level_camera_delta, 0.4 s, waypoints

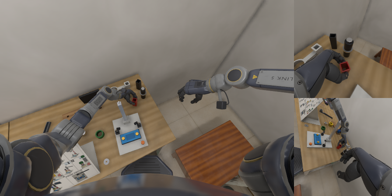R 196 553 302, 0 100 0, -93 0 37, 32, tips 15 23 124, 24 70 125, 6 70 125, -10 40 66, -21 39 59. L -89 797 427, 52 81 -28, -23 -19 -96, 26, tips 15 -27 124, 24 -68 125, 7 -69 125, -10 -40 58, -21 -41 52. Base. Head 0 60. Camera 854, 0 87 49, 100 0 0

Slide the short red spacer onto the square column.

R500500500500500500501t500500500r500501499l501500499 L495431489501511499485t502482495i499509498m500509497r499499499l500499499 B500500500 E500500
